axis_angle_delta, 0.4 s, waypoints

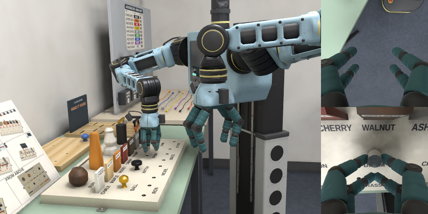R 274 -108 860, -2 -3 -100, -57 -82 3, 17, tips 18 -16 130, 19 17 131, -19 5 126, -19 -5 126. L 303 362 1013, 0 0 -100, -100 0 0, 60, tips 18 38 131, 19 -38 131, -19 -38 131, -19 38 131. Base. Camera 688 984 1238, -38 -91 -19, -92 39 -4

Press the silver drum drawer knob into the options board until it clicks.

right position: 0.0 0.0 -0.4; gripper: 0.2; thumb: 0.0 2.4 -1.2; index: 0.0 -3.8 -2.4; middle: 0.0 -2.3 -1.5; ring: 0.0 2.3 -1.5
left position: 0.0 0.0 0.0; thumb: 0.0 0.0 0.0; index: 0.0 -0.1 0.0; middle: 0.0 0.0 0.0; ring: 0.0 0.0 0.0
base: 0.0 0.0 0.0
